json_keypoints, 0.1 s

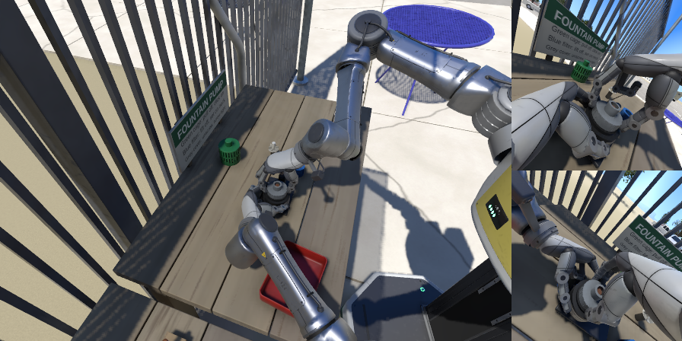R 598 -188 67, 0 -1 -100, 99 -16 0, 50, tips 13 17 134, 27 83 135, 7 84 135, -11 45 61. L 602 -184 33, -66 -63 -41, -69 72 0, 70, tips 12 -8 134, 25 -96 138, 7 -93 135, -11 -47 61. Camera 604 348 729, 7 -67 -74, -100 -9 -1
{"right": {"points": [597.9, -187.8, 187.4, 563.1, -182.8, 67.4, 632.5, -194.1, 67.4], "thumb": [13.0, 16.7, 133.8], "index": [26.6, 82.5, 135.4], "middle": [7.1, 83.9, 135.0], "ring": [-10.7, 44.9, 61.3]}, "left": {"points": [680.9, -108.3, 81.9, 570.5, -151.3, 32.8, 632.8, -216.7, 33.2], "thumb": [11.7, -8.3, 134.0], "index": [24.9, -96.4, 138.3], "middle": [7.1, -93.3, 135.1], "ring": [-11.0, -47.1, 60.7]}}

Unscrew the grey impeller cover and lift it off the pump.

{"right": {"points": [599.5, -189.2, 187.5, 572.4, -196.7, 67.6, 625.8, -180.9, 67.5], "thumb": [15.0, 52.5, 123.9], "index": [23.6, 62.9, 131.2], "middle": [6.6, 65.8, 129.8], "ring": [-10.7, 46.5, 60.4]}, "left": {"points": [682.8, -108.9, 75.7, 577.1, -157.1, 27.4, 629.1, -211.9, 27.2], "thumb": [14.6, -47.1, 126.9], "index": [24.8, -89.9, 139.6], "middle": [6.2, -73.4, 131.6], "ring": [-10.8, -47.1, 60.8]}}
